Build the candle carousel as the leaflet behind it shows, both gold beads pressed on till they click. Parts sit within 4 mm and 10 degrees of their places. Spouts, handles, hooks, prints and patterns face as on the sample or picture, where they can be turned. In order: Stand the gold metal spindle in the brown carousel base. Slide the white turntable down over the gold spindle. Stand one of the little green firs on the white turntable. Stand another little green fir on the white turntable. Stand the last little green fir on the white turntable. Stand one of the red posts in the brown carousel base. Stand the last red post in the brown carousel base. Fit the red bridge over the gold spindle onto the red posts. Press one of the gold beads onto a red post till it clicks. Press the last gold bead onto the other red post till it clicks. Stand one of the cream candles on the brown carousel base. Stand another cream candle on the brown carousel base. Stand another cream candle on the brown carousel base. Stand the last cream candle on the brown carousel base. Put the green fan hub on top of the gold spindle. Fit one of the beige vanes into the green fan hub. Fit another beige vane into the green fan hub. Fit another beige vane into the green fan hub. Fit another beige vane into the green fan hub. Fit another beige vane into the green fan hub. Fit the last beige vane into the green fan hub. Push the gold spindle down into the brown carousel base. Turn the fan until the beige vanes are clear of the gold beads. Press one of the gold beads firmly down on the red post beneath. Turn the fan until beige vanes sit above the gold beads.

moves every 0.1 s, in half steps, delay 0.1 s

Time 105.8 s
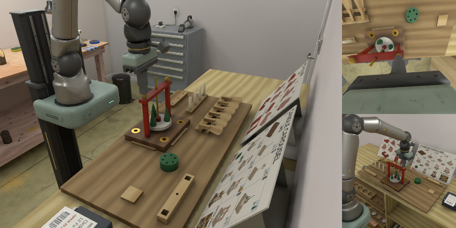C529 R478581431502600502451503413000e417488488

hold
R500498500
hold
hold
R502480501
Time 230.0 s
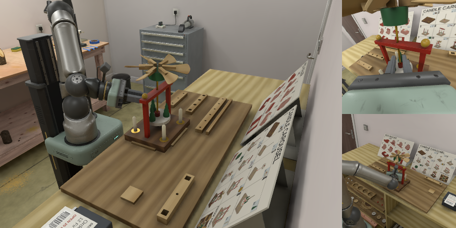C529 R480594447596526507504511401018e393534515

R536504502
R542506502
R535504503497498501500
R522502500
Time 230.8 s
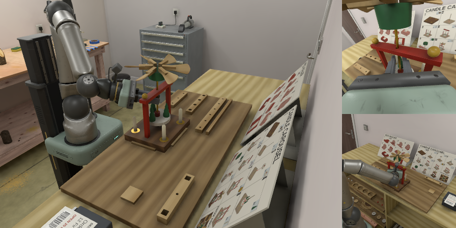C529 R489595447596526508505510401018e394534511

hold
hold
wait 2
R499496504491500494500
R496494505483502489500
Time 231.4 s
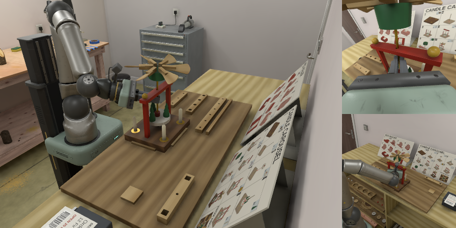C529 R489595447596526508505509401004e394534511

R497494503489502491500
hold
hold
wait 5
R502500501499500497500
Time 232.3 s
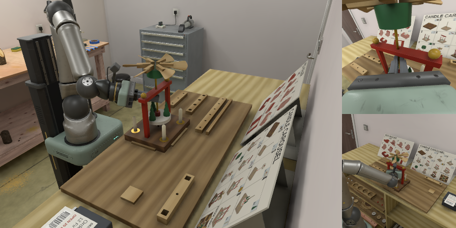C529 R488594448598522505505502400004e394534512

R502502501
R502508501
R499510502
R500500500
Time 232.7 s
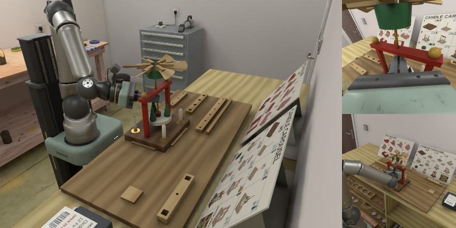C529 R489595448598520505505502400004e394534511

hold
hold
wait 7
R497498501
R497498503
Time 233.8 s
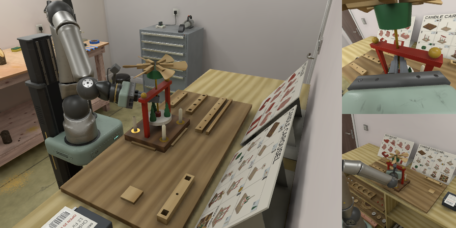C529 R489595448598520505505502400004e394534511

hold
hold
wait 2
R501500498
hold
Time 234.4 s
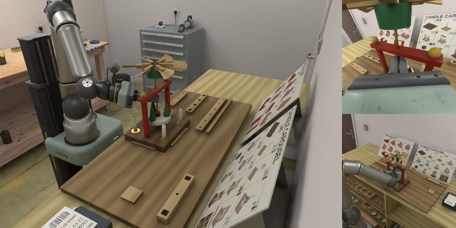C529 R488595448598521505505502400004e394534512

hold
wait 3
R500502500
R500506500
R500510500
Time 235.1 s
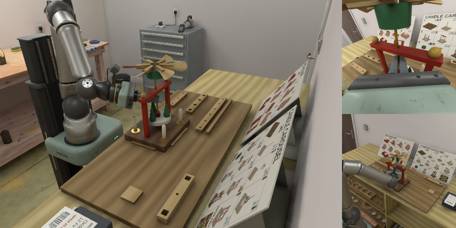C529 R488595448598521505505502400004e394534512

R499510502
R499510502
R500510500
R500510500
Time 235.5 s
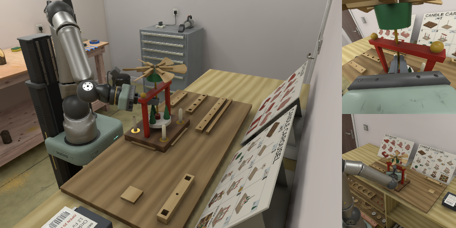C529 R488598448598521505505502400004e394534510

R500508500
R500504500
hold
hold
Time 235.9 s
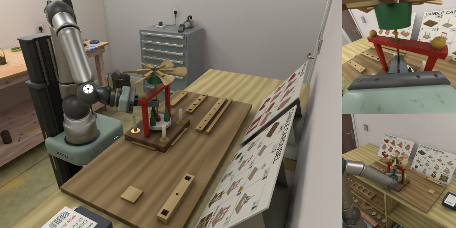C529 R488599448598521505505502400004e395534509

R501500503499498502500
R503502503497498503500
hold
hold
R498500499503500499500
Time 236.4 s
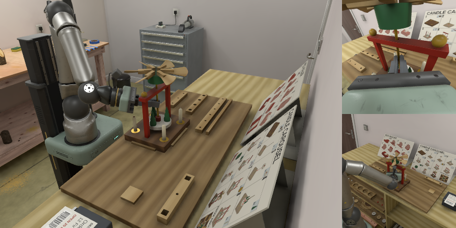C529 R489599449597522506506501400004e395534509

R499500497
R499500497503500499500
hold
hold
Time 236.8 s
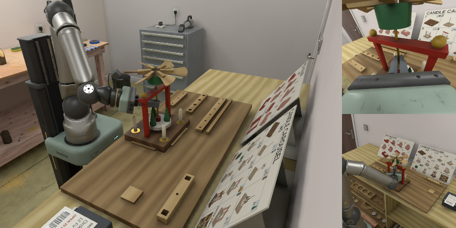C529 R489599448597521506506502400004e395534508

hold
R501500503496500500500
R502500505
R500500504496500500500
hold
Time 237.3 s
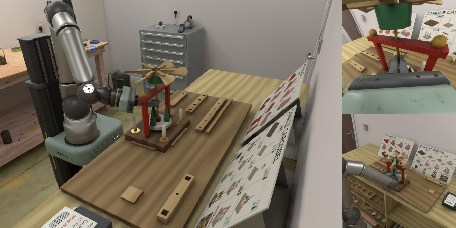C529 R489599449598522505505501400004e395534509

R501500498502500501500
R500500496504500500500
hold
R498500499503500499500
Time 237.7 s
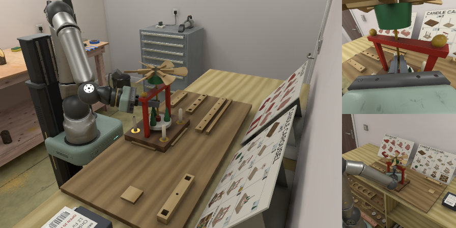C529 R489599448597521506506501400004e395534508

hold
hold
hold
R501500503497500501500
R503500503
